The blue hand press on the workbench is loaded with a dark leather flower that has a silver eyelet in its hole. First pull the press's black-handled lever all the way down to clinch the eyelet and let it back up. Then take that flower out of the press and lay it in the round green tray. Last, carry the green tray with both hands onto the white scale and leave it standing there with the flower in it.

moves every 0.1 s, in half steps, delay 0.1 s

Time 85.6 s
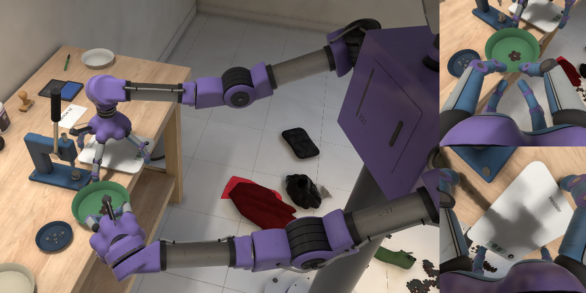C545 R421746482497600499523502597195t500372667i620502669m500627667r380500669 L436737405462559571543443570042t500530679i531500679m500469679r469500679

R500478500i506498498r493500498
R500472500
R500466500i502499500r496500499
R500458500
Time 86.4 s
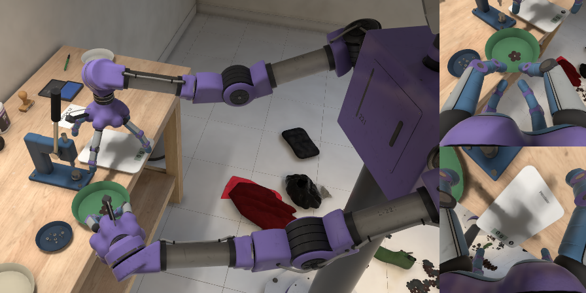C545 R421732482497600499523502597195t500372667i628500667m500628667r372500667 L436737405462559571542443570042t500530679i531500679m500469679r469500679

hold
R500500500500500500500
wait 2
R508496498501494502500t500507505i493500505m500494505r506500505
R513488494501488504500t500513509i487500509m500488509r512500509
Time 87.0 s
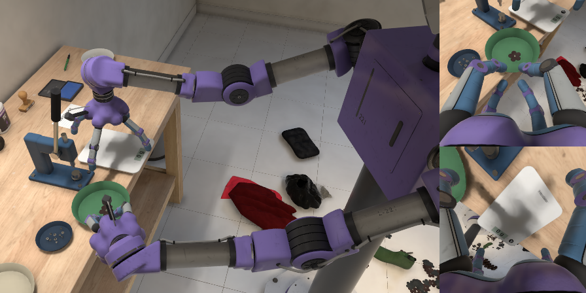C545 R421731482497600499523502597195t500372667i628500667m500628667r372500667 L436737405462559571542443570042t500530679i531500679m500469679r469500679

R520484491502482506500i487500508m500488508r512500508 L500500500
R522482488502478506500t500510507i487500508m500487508r513500508
R525484483502474508500t500507505i488500505m500487505r512500505
R524484481500472508500t500507503i489500503m500489503r511500503
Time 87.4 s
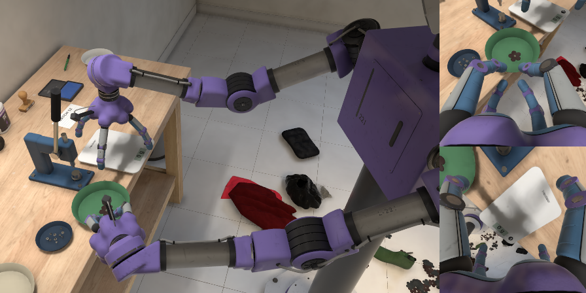C545 R425727480492600499508502600195t500386677i613500677m500614676r386500676 L436737405462559571543443570042t500530679i531500679m500469679r469500679

R524488479503468510500t500508501i490500501m500490501r510500501
R522488480503466510500t500507500i487500500m500487500r514500500
R519492476503466510500t500506500i488500500m500487500r513500500
R517494477501468510500t500506500i488500500m500487500r513500500
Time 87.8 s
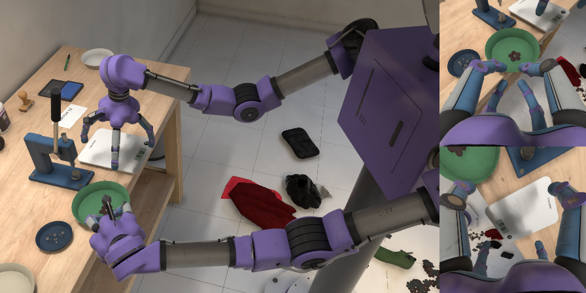C545 R430724476484599498485500599182t500396679i598500679m500598679r402500679 L436737405462559571543443570042t500530679i531500679m500469679r469500679

R519496476501468510500t500509500i488500500m500487500r513500500
R517494477503466510500t500509500i488500500m500487500r513500500
R515496477503466510500t500509500i488500500m500487500r513500500
R515500477503466510500t500509500i488500500m500487500r513500500
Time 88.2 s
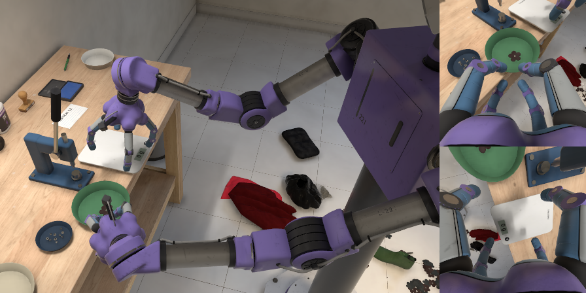C545 R433723471477597495461496592156t500406679i583500679m500582678r418500678 L436737405462559571543443570042t500530679i531500679m500469679r469500679

R515500477501466512500t500510500i488500500m500487501r513500501
R515500477501466512500t500510500i488500500m500487501r513500501
R513500478501468510500t500511500i488500500m500488500r512500500
R513502478503468510500t500511500i488500500m500488500r512500500
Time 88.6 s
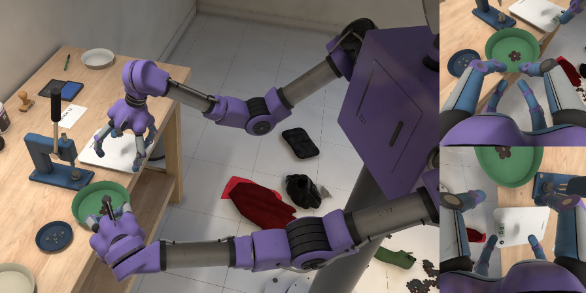C545 R436723466471595490440490579129t500418679i569500679m500567679r433500679 L436737405462559571543443570042t500530679i531500679m500469679r469500679

R512504476503466510500t500511500i488500500m500488500r512500500
R510506477501466512500t500511500i488500500m500488500r512500500
R510506477501466512500t500512500i488500500m500488500r512500500
R510508475501466512500t500512500i488500500m500487500r512500500
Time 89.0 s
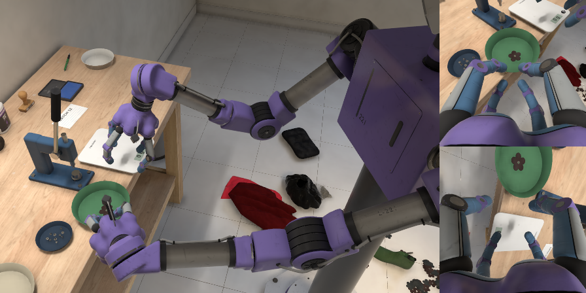C545 R438724461467593484425484564104t500431679i557500679m500555679r445500679 L436737405462559571542443570042t500530679i531500679m500469679r469500679

R510508475501466510500t500512500i488500500m500487500r512500500
R510512475501468510500t500513500i488500500m500487500r513500500
R507514473501468512500t500513500i488500500m500487500r513500500
R507518471503466512500t500513500i488500500m500487500r513500500
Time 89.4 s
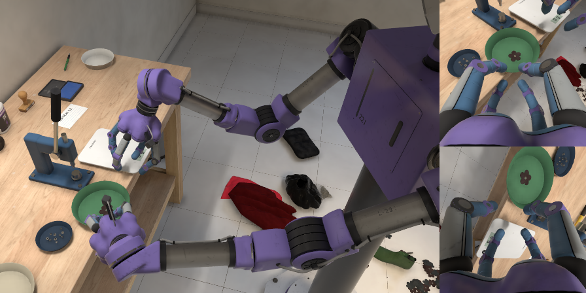C545 R440726455464590476412476541070t500448679i541500679m500538679r461500679 L436737405462559571542443570042t500530679i531500679m500469679r469500679

R504518474503468510500t500513500i487500500m500489500r512500500
R503522479501470510500t500513499i489500499m500493499r506500499
R499524482500476508500t500513499i494500499m500496499r505500499
R498524486500480506500t500512500i496500500
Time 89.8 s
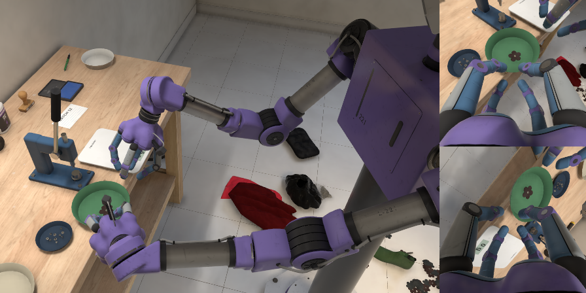C545 R441729450463588470407469521044t500463679i529500679m500527679r473500679 L436737405462559571542443570042t500530679i531500679m500469679r469500679

R497520488502484506500t500501499i495500498m500494498r506500498
R497518495501488504500t500503500i499500500m500499500r501500500
Rt500503498i496500498m500496498r504500498
Rt500509497i491500496m500491496r509500496
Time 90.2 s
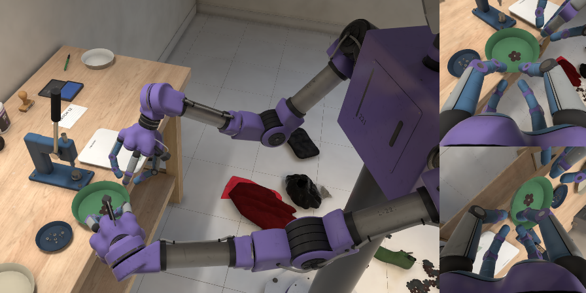C545 R440734447464587466407465509032t500471678i524500678m500523678r477500678 L436737405462559571542443570042t500530679i531500679m500469679r469500679

R500500500t500499500i499500500m500499500r500499500
Rt500502499i496500498m500496498r504500498
Rt500499502i506500503m500507503r493500503
R499502498t500501500i498500500m500499500r501500500 L499502502502498499500
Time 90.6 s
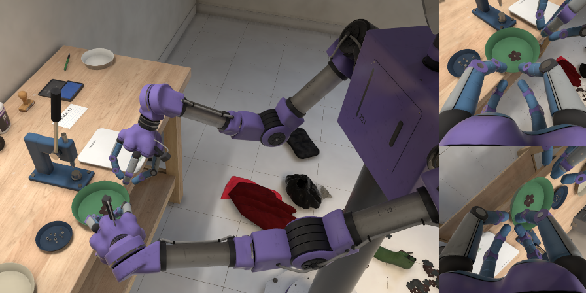C545 R440734447464587466407465509023t500475677i519500676m500519676r481500676 L436737405462559571542443570042t500530679i531500679m500469679r469500679

R499508496t500505498i492500497m500493497r507500497 L499506504502498501500
R497514495t500500501i503500501m500504501r497500501 L498512509505498503500
R497518495m500506502r494500502 L499516511505496505500
R496522493 L497520513507494504500
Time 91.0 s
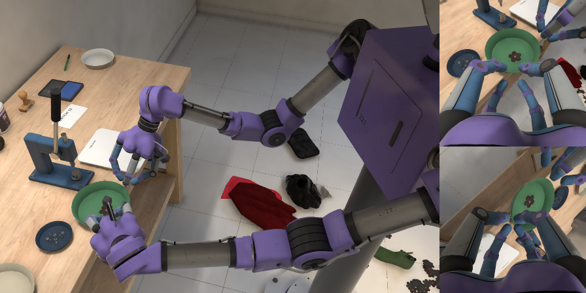C545 R440736446464587466407465509021t500477677i518500676m500519676r481500676 L435738406460557572542442569042t500530679i531500679m500469679r469500679

R496524493t500499501i504500502r496500502 L498522517507494504500
R494524491 L498520515507496504500
R494522491 L498520515507496504500
R496518493501500502500 L499516511505496505500
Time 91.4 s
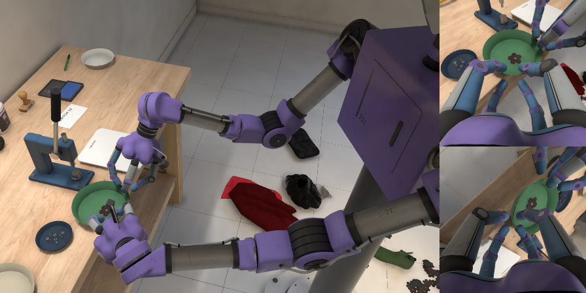C545 R439741445464587466407465509029t500476679i525500679m500524678r475500679 L435742409456552573541439568042t500530679i531500679m500469679r469500679

R498514494 L498514509505496503500
R499510498 L497508505
R498504499 L499504502
hold
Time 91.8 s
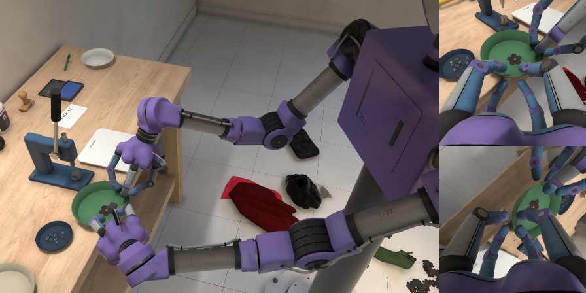C545 R438744444464587466407465509029t500476679i525500679m500524678r475500679 L434745411453549574541438567042t500530679i531500679m500469679r469500679

hold
hold
Rt500505500i495500500m500496501r505500500 Lt500495500i495500500m500505500r505500500
hold
Rt500505500i494500500m500495500r505500500 Lt500495500i494500500m500506500r506500500
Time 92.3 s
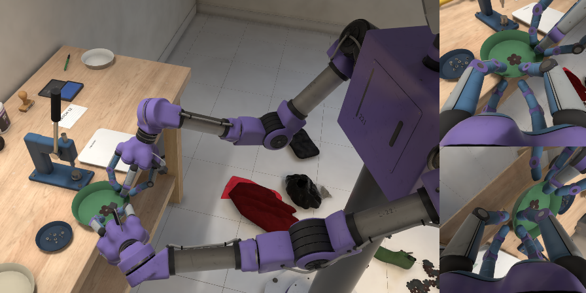C545 R438744444464587466407464509025t500478679i523500679m500523679r477500679 L434745411453549574541438567038t500528679i529500679m500471679r471500679

Rt500505500i494500500m500494500r506500500 Lt500495500i494500500m500506500r506500500
Rt500505500i494500500m500494500r506500500 Lt500495500i494500500m500506500r506500500
Rt500505500i494500500m500494500r506500500 Lt500495500i494500499m500506499r506500499
Rt500505500i493500499m500493499r506500499 Lt500495500i494500499m500506499r506500499
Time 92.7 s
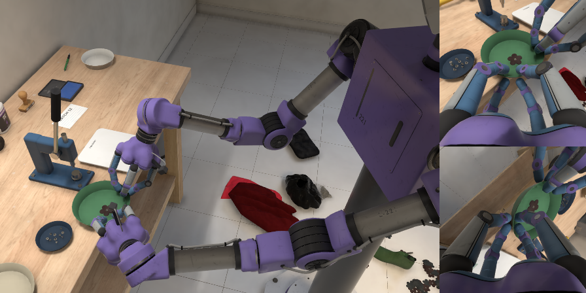C545 R438744444464587466407464509013t500484679i516500680m500517680r483500679 L434745411453549574541438567024t500522679i522500679m500478679r478500679

Rt500505500i493500499m500493499r506500499 Lt500495500i494500500m500506500r501500500
Rt500500499i499500499m500498499r504500500 Lt500498499i497500499m500503499r503500499
Rt500505496i492500495m499492495r507500496 Lm500502498r503500498
Rt500510494i485500491m499486491r513500492
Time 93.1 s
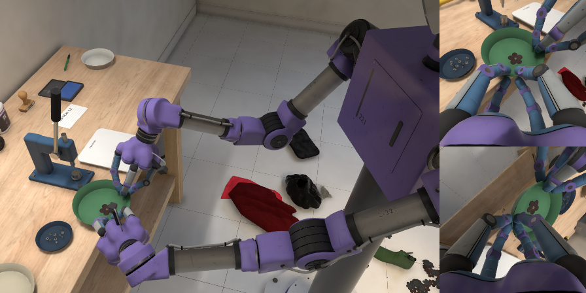C545 R438744444464587466407464509008t500486680i514500680m501514680r487500680 L434745411453549574541438567019t500519679i519501680m500481680r479500680

Rt500514492i480499488m499481488r517501488 Lt500500499
Rr516501490
Rt500512493i482499489
Rm498483490
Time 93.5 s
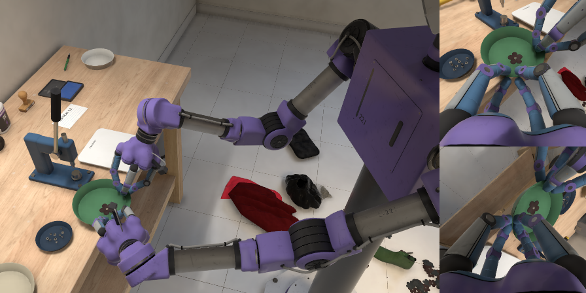C545 R438744444464587466407465509005t500488678i512501679m501512679r489500678 L434745411453549574541438567018t500520678i519501679m500482678r480499679

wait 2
R501490502 L500490500
R501480504 L501480502
R503468510 L502468508
R505464517i482498490 L505462517
R512466536500504500500 L505466536501504502500r501501500
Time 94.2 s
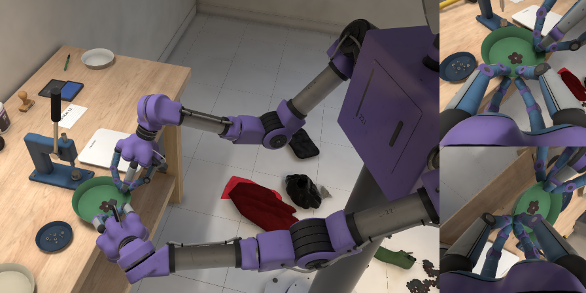C545 R438739445463587466407464509005t500488678i512501679m501512679r489500678 L434740412453549574541438567018t500520678i519501679m500482678r481499678

R518474553499510498500 L507472556501510502500
R524484568499514498500 L506482571500514500500
R528492575500518500500 L506490579502518499500
R529500577500520500500i483497489m497483490r515502491 L505498583502520499500
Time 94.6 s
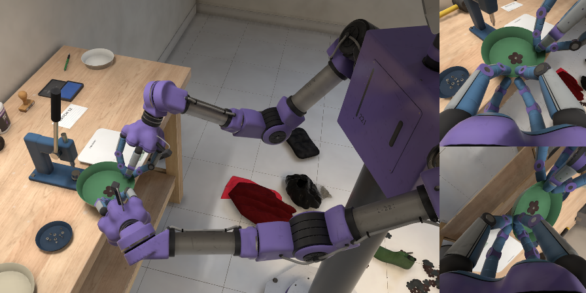C545 R442734455462587468408465515005t500488678i512501679m501512679r489500678 L436735422457549576545439565018t500520678i519501679m500482678r481499679

R528504575500520500500 L503500582500520500500r502501499
R525506570499518498500 L503504576500518500500
R521508563499514498500 L505508567500514500500
R514512552 L506512552500508500500
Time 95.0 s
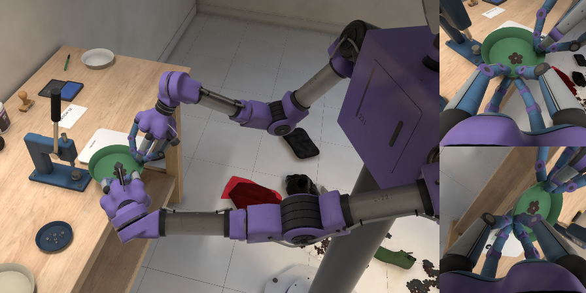C545 R448735472457587475411464529005t500488678i512501679m501512679r489500678 L437736442470548582555438556018t500520678i519501679m500482678r481499678

R509516541500502500500 L507516542r501501499
R505518526500502500500 L505518526
R503518512 L501518510
R501512504 L501510502
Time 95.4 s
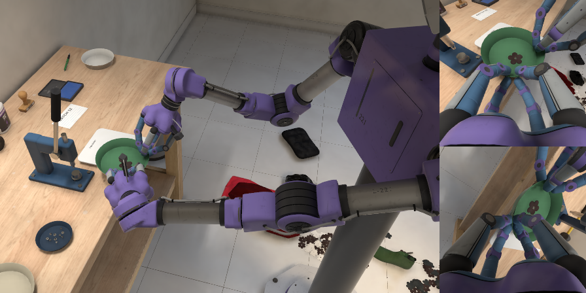C545 R450738480456587476412464531005t500488678i512501679m501512679r489500678 L438739449472548583556438555018t500520678i519501679m500482678r481499678

L500504500
hold
Ri483496489
hold
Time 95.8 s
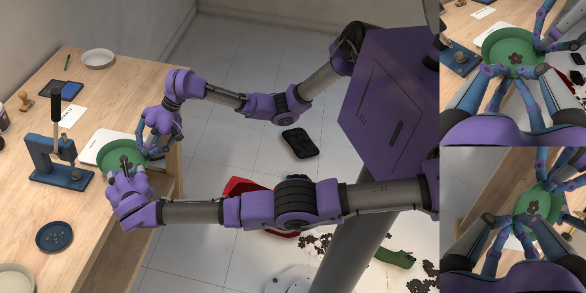C545 R450739480457587476412465531005t500488678i512501679m501512679r489500678 L438740449472548583556438555018t500520678i519501679m500482678r481499678

L500498500i499500499
L499494498i501500500r500499500
Lt500502500i502500500m500498500r498500500
L500496500t500505500i504500500m500495500r495500500
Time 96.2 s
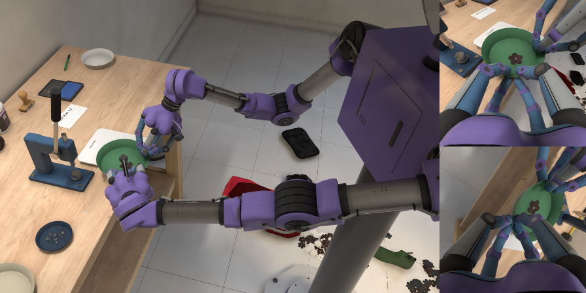C545 R450739480457587476412465531004t500488678i512501679m501512679r489499678 L438739449472548583556438555019t500520678i520501679m500482678r481498678

L503496495500502500500t500508500i509500500m500491500r492501500
L505488488501504498500i508499500m500492501r493501501
L509478473503506497500t500504500m500494501r495501501
L512468460504508499500r497501501
